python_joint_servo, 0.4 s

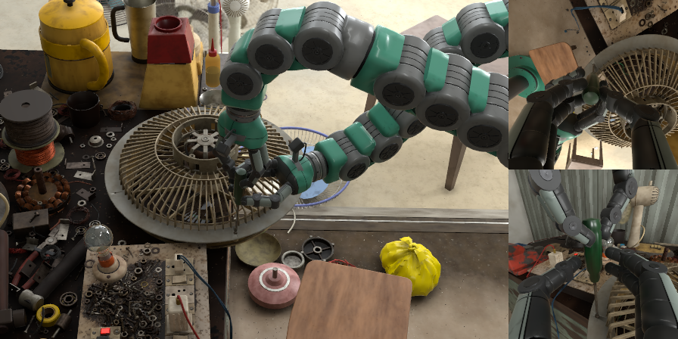R joints -25 19 5 24 144 23 -83, 788 242 177, 64 76 3, 76 -64 3, 31, tips 0 -25 145, 12 23 147, -12 23 147. L joints -19 21 13 1 -12 36 162, 792 245 221, 3 0 -100, 99 -16 3, 12, tips 0 15 145, 12 -15 146, -12 -14 146. Camera 435 1195 1163, 24 -70 -67, -94 -35 3
right.servo_j([-0.444, 0.340, 0.093, 0.425, 2.508, 0.403, -1.443])
right.gripper.move(0.031)
right.move_thumb(0.000, -0.025, 0.145)
right.move_index(0.012, 0.023, 0.147)
right.move_middle(-0.012, 0.023, 0.147)
left.servo_j([-0.331, 0.374, 0.228, 0.017, -0.203, 0.626, 2.827])
left.gripper.move(0.012)
left.move_thumb(0.000, 0.015, 0.145)
left.move_index(0.012, -0.015, 0.146)
left.move_middle(-0.012, -0.014, 0.146)

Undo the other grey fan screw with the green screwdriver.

right.gripper.move(0.016)
right.move_thumb(0.000, -0.017, 0.145)
right.move_index(0.012, 0.015, 0.147)
right.move_middle(-0.012, 0.017, 0.147)
left.servo_j([-0.330, 0.374, 0.228, 0.017, -0.202, 0.625, 2.826])
left.gripper.move(0.000)
left.move_thumb(0.000, -0.010, 0.133)
left.move_index(0.012, 0.008, 0.135)
left.move_middle(-0.012, 0.008, 0.135)
